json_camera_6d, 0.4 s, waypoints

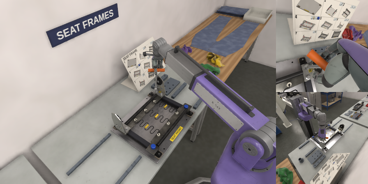R 115 -139 1237, 5 89 45, -3 -45 89, 36, tips 15 22 122, 21 73 123, 4 73 123, -13 74 119, -28 75 108. Base. Camera 999, -4 -73 -68
{"arm": {"position": [0.115, -0.139, 1.237], "rotation": [-0.998, 0.060, -0.004, -0.030, -0.450, 0.892], "gripper": 0.036, "thumb": [0.015, 0.022, 0.122], "index": [0.021, 0.073, 0.123], "middle": [0.004, 0.073, 0.123], "ring": [-0.013, 0.074, 0.119], "little": [-0.028, 0.075, 0.108]}, "base": [0.000, 0.000, 0.000]}

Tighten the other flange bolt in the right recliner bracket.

{"arm": {"position": [0.115, -0.139, 1.237], "rotation": [-0.998, 0.059, -0.004, -0.030, -0.450, 0.892], "gripper": 0.024, "thumb": [0.015, 0.027, 0.122], "index": [0.021, 0.067, 0.123], "middle": [0.004, 0.067, 0.123], "ring": [-0.013, 0.069, 0.119], "little": [-0.028, 0.070, 0.108]}, "base": [0.000, 0.000, 0.000]}
